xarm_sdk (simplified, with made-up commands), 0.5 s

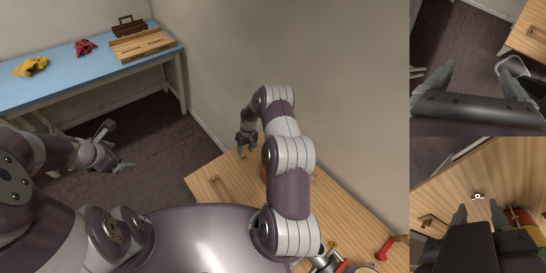R 458 -231 66, -22 -5 -97, 26 -97 -1, 50. L 301 258 342, 42 -12 -90, -65 -73 -21, 94. Base. Head -3 56. Camera 13 -3 862, 56 -3 -83, -5 -100 0
right.set_servo_cartesian([458.0, -231.3, 65.9, -179.7, 13.3, 15.2])
right.set_gripper_position(449)
left.set_servo_cartesian([301.3, 258.3, 341.5, -167.1, -22.6, -46.7])
left.set_gripper_position(850)
base.move(0.0, 0.0, 0.0)
head.move(-2.9, 55.6)

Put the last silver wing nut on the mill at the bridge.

right.set_servo_cartesian([450.3, -234.7, 22.4, -179.7, 13.2, 15.2])
left.set_servo_cartesian([301.8, 258.0, 341.5, -167.1, -22.5, -46.7])
base.move(-0.2, 0.0, 0.0)
